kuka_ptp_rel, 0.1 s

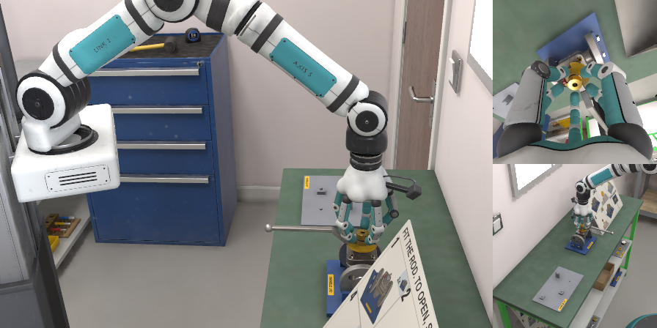R joints 27 48 80 0 51 167, 623 -289 1000, 0 0 -100, -97 25 0, 40, tips 0 -28 147, 26 -8 147, 16 23 147, -16 22 146, -27 -9 147. Torso joints 802. Camera 198 -1186 1640, 19 88 -44, 97 -24 -5

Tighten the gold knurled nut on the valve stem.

PTP_REL {A1 0.01, A2 0.02, A3 0.00, A4 -0.01, A5 0.00, A6 -6.99}
GRIP(39.9)
